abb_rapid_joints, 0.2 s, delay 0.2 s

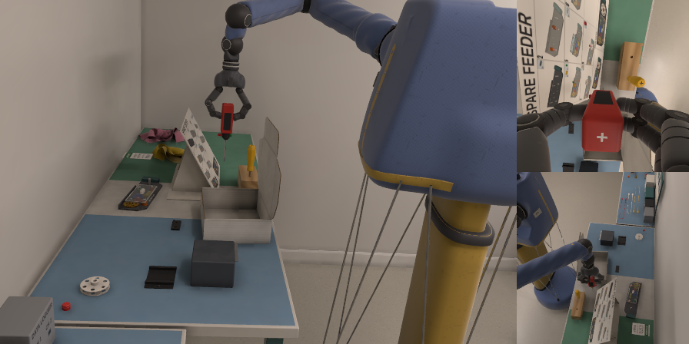R joints 118 53 -120 123 -75 10 -37, 635 -311 301, 0 2 -100, -97 -25 -1, 36, tips 0 -30 158, 15 28 161, -15 28 160. Torso joints 857. Camera 326 1336 666, 10 -94 -32, -99 -13 8
MoveAbsJ [118.2,52.8,-119.5,123.0,-74.8,10.5,-37.3], vmax, fine, tool0;
g_MoveTo 35.9;
Set_thumb [0.0,-30.5,157.7];
Set_index [15.2,28.0,160.7];
Set_middle [-15.2,27.9,160.4];
Set_torso [857.0];

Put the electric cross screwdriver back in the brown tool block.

MoveAbsJ [119.5,63.6,-123.2,125.2,-77.4,7.0,-44.9], vmax, fine, tool0;
g_MoveTo 21.0;
Set_thumb [0.0,-15.5,150.9];
Set_index [15.2,15.8,156.2];
Set_middle [-15.2,14.7,155.3];
